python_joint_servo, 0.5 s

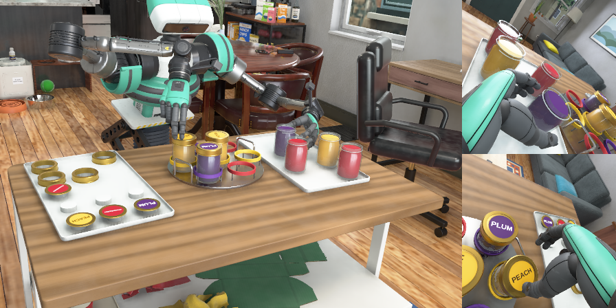R joints 149 53 -119 114 76 -91 96, 558 -252 134, 1 -1 -100, 75 -67 2, 69, tips 15 6 125, 24 89 126, 6 90 125, -10 40 66, -21 39 59. L joints 48 48 -28 94 114 -42 23, 620 131 72, -9 -97 -24, -100 9 0, 83, tips 15 2 124, 21 -96 126, 4 -96 125, -13 -96 122, -27 -97 106. Torso joints 119. Base. Camera 1612 -965 580, -71 60 -37, 63 77 6
right.servo_j([2.596, 0.930, -2.069, 1.984, 1.328, -1.580, 1.680])
right.gripper.move(0.069)
right.move_thumb(0.015, 0.006, 0.125)
right.move_index(0.024, 0.089, 0.126)
right.move_middle(0.006, 0.090, 0.125)
right.move_ring(-0.010, 0.040, 0.066)
right.move_little(-0.021, 0.039, 0.059)
left.servo_j([0.845, 0.842, -0.483, 1.645, 1.989, -0.733, 0.395])
left.gripper.move(0.083)
left.move_thumb(0.015, 0.002, 0.124)
left.move_index(0.021, -0.096, 0.126)
left.move_middle(0.004, -0.096, 0.125)
left.move_ring(-0.013, -0.096, 0.122)
left.move_little(-0.027, -0.097, 0.106)
torso.move(0.119)
base.move(0.000, 0.000, 0.000)

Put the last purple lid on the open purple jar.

right.servo_j([2.496, 0.945, -2.129, 1.623, 1.261, -1.412, 1.450])
right.gripper.move(0.072)
right.move_thumb(0.015, 0.002, 0.124)
right.move_index(0.024, 0.091, 0.125)
right.move_middle(0.006, 0.091, 0.125)
right.move_ring(-0.010, 0.040, 0.067)
right.move_little(-0.021, 0.039, 0.060)
left.servo_j([0.838, 0.807, -0.518, 1.654, 1.949, -0.693, 0.400])
left.gripper.move(0.062)
left.move_thumb(0.015, -0.011, 0.124)
left.move_index(0.021, -0.085, 0.126)
left.move_middle(0.004, -0.083, 0.125)
left.move_ring(-0.013, -0.084, 0.122)
left.move_little(-0.027, -0.083, 0.109)
